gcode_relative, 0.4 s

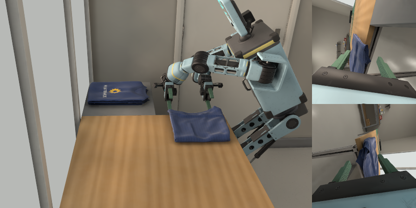R 327 167 28, -8 96 -27, -2 27 96, 80. L 559 187 28, -8 96 -27, 2 -27 -96, 79. Base. Camera 633 1889 874, 0 -89 -45, -100 -2 3

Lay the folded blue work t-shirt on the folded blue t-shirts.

T1 G91 G1 X-1.3 Y5.7 Z-7.1 A0.6 B0.2 C0.0 S80.0
T2 G91 G1 X-0.6 Y5.9 Z-5.9 A0.7 B0.2 C0.0 S79.5
